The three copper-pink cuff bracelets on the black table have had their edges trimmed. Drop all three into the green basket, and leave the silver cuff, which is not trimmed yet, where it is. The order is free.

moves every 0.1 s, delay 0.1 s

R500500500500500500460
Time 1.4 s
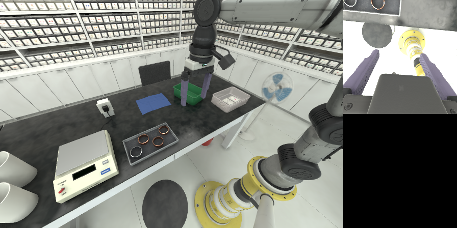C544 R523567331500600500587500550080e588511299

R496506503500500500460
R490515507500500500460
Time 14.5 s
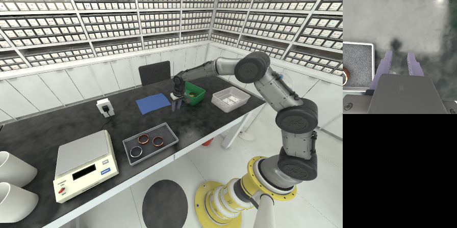C544 R507629383494598517588497548030e561536328

R476502450493500498500
R477504450493500498500
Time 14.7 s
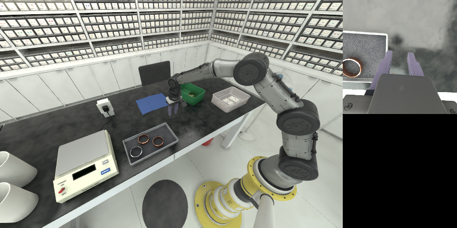C544 R502629372496599512588498548030e557536324

R477507451494500498500
R478512453494500498500
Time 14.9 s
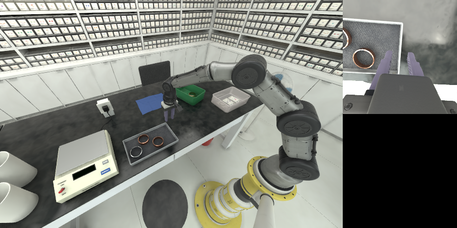C544 R497630361497600507588499548030e554537321

R482520462495500498500
R487527473496500499500
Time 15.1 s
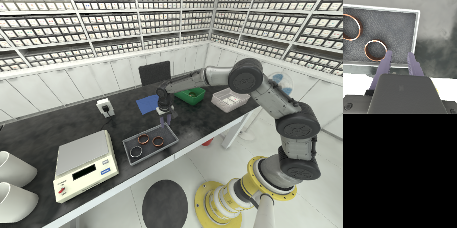C544 R492633351499600503588499548030e550540318

R493527486
R498522496499500500500
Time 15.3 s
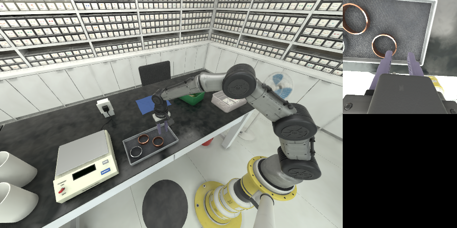C544 R490640346500600501588500548030e547543318

R500512500
R500504501
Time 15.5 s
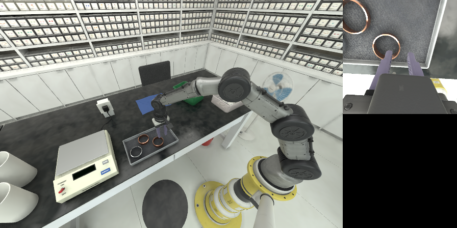C544 R489644346500600500588500548030e546544318

hold
hold
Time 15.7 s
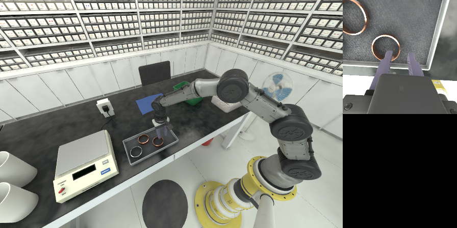C544 R489644346500600500588500548030e546545318

R500511500
R500522500
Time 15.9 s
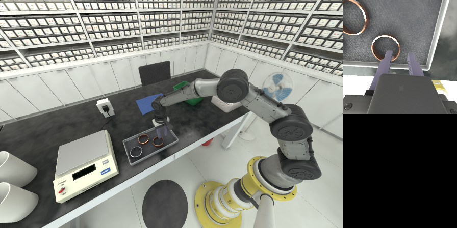C544 R489646346500600500588500548030e545545319

R500523500
R500517500500500500470
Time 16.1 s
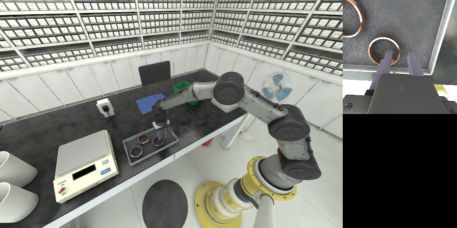C544 R489651346500600500588500548030e544548319

R500511500
R500505500
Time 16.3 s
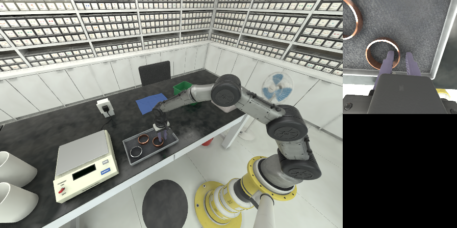C544 R489654346500600500588500548009e543550320

hold
hold
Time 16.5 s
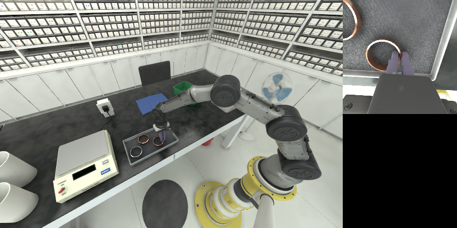C544 R489654346500600500588500548006e543550320

R500489500
R500476500
R501463503
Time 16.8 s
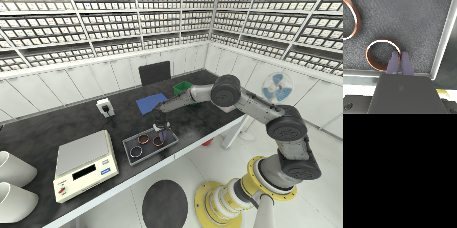C544 R489651346500600500588500548006e545547319

R504456508
R507454519503499501500
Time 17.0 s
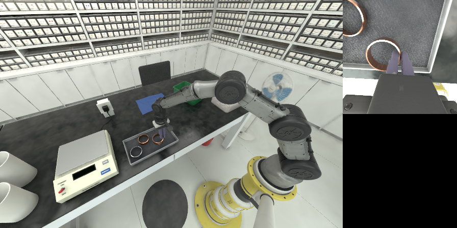C544 R490642347500600500588500548006e548542319

R511459529505498501500
R515468539507497501500
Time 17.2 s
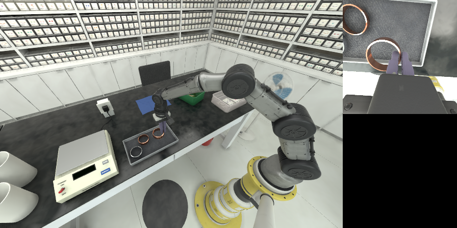C544 R492632352499600503587500549006e552538319

R517477545508497502500
R519486549508497502500
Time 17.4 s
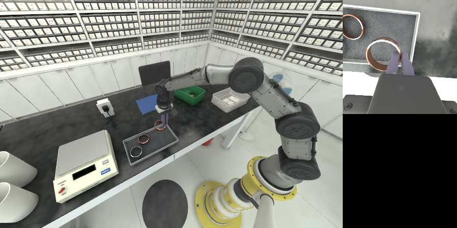C544 R495626361498600508586498551006e556536321

R520492551507497502500
R520497552507497501500
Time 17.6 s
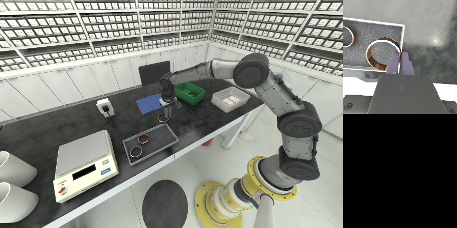C544 R500623372496599514585496553006e559535325

R519499553508496501500
R519500552508497502500
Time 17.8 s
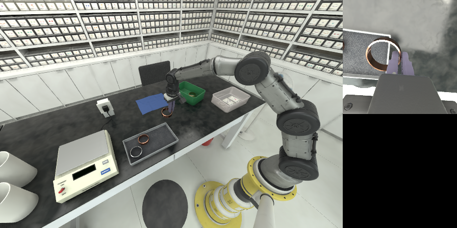C544 R504623384495598519584494554006e561536329

R520500552508497502500
R520499552508497502500
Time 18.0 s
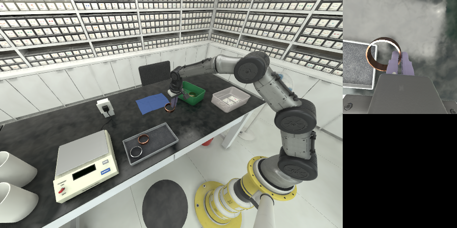C544 R509623395493597524582492556006e564537334

R519499551508497502500
R519500551508497502500
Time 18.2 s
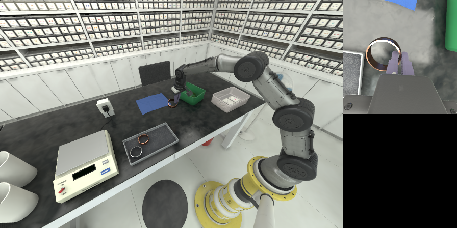C544 R514622407491595530581490558006e566539338

R520499552508497502500
R520499552508497502500
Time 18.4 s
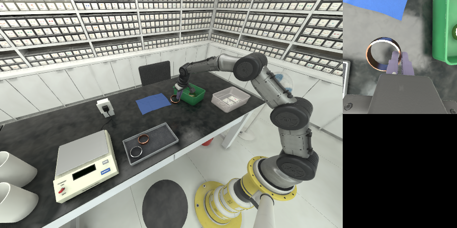C544 R518622418489593535580488559006e568541343

R520499551508497502500
R520499551508497502500
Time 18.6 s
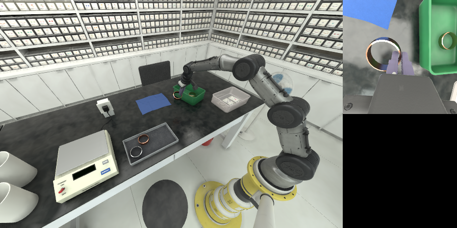C544 R523622430486591540579485560006e571544348

R519499551507497502500
R519499552507497501500
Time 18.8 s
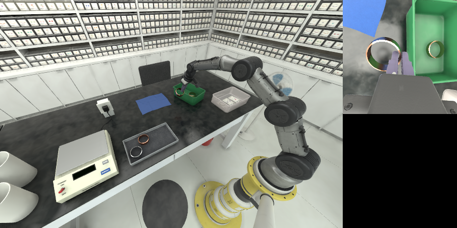C544 R527622441484588545577483561006e573549354

R519499551508497502500
R518501547507497502500
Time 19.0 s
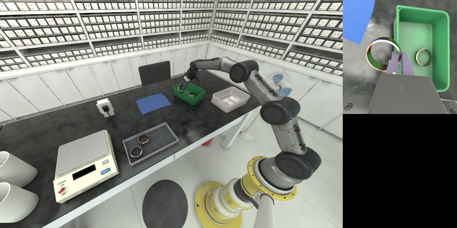C544 R532622453482585549576481562006e575555359

R516502541505498501500
R512505529
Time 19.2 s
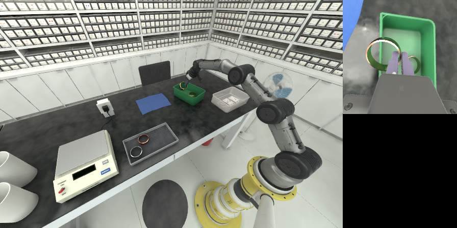C544 R536622463480583552575479563006e577562365

R508507518
R503505509501500500500
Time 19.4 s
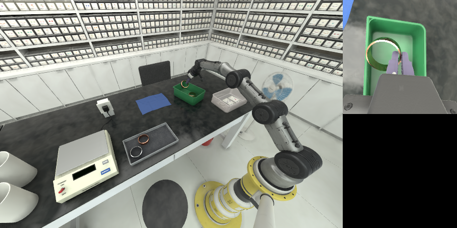C544 R538623468480582553575478563006e578567368

hold
hold
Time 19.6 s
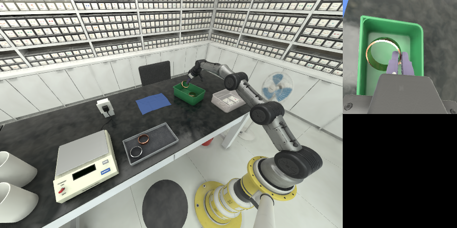C544 R539624470480582554575478563006e578568368

hold
R500513500
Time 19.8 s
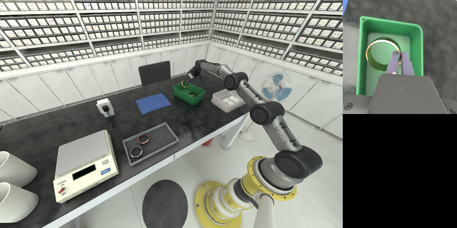C544 R539624469480582554575478562006e578568368

R499527500
R499537500
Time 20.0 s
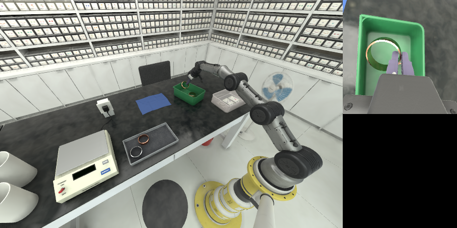C544 R538630470480582554575478563006e578570369

R499538500
R500536499
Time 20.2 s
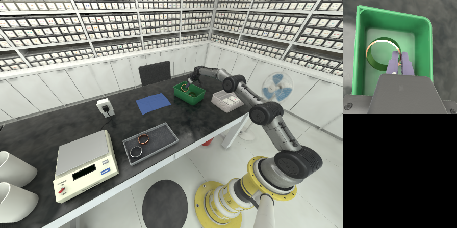C544 R538639470480582554575478562006e577573369

R500528499
R500516500
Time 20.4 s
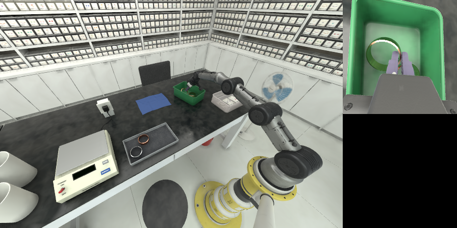C544 R538645469480582554575478562006e577576370

R500509500500500500524
hold
